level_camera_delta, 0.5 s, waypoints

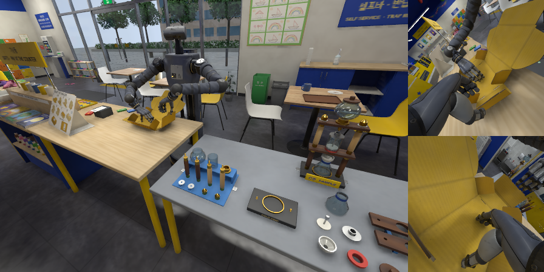R -490 598 1274, 3 100 -1, 97 -3 -26, 96, tips 15 -9 123, 21 102 125, 4 102 125, -13 103 121, -28 101 104. L -282 471 1156, -11 99 7, 83 13 -55, 40, tips 16 -19 124, 21 -74 126, 4 -74 125, -12 -75 122, -28 -77 109. Base. Camera 1394, -2 51 86, 100 4 0

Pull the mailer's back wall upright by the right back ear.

R500510501500500498485t499505501i500500501m500501500r500500500l500501500 L501486498501500501499t500500500i500500500m500500500r500500500l500500500 B500500500
